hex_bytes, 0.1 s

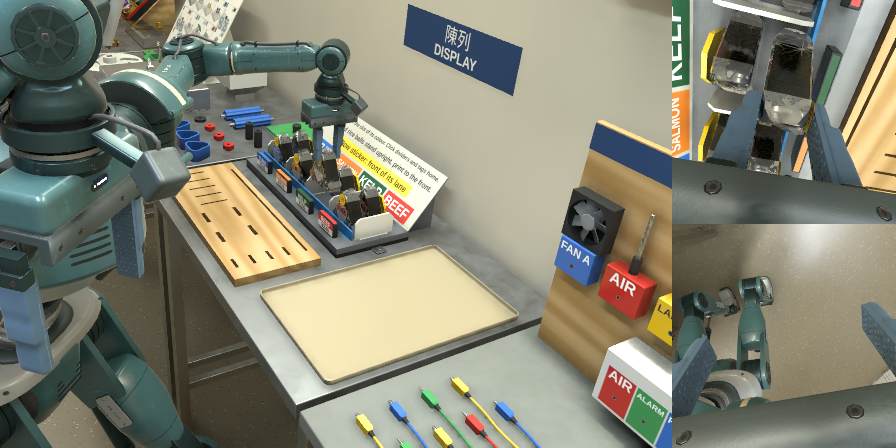R -166 312 399, 0 100 0, -27 0 -96, 110. L 19 579 1297, 0 100 0, -87 0 -49, 35. Base. Camera 725, 3 50 86, 100 -7 0

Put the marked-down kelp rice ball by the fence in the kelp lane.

8008008008008008000008027FF87C800800800B4E800800800
